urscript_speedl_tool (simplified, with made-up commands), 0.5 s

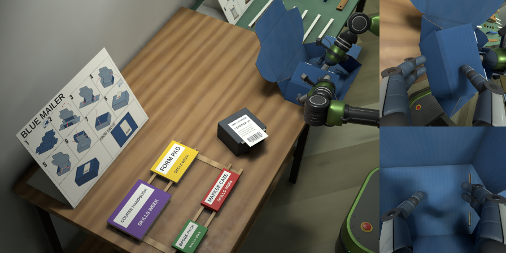R 473 1422 1470, -30 93 21, 46 -5 89, 73, tips 0 -46 145, 12 44 147, -12 45 146. L 408 1353 1309, -9 68 73, 69 -48 53, 69, tips 0 46 146, 12 -40 147, -12 -40 147. Base. Camera 1444, 0 76 65, 100 0 0

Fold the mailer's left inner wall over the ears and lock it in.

right: speedl(in_tool([0.000, 0.000, 0.000, 0.00, 0.00, 0.00]), a=5)
right: rq_move(88)
right: set_thumb([0.000, 0.000, 0.000])
right: set_index([0.000, 0.000, 0.000])
right: set_middle([0.000, 0.000, 0.000])
left: speedl(in_tool([0.019, -0.007, -0.075, 0.33, 0.36, 0.42]), a=5)
left: rq_move(113)
left: set_thumb([0.000, -0.007, -0.001])
left: set_index([0.000, 0.000, 0.000])
left: set_middle([0.000, 0.000, 0.000])
set_base([0.000, 0.000, 0.000])
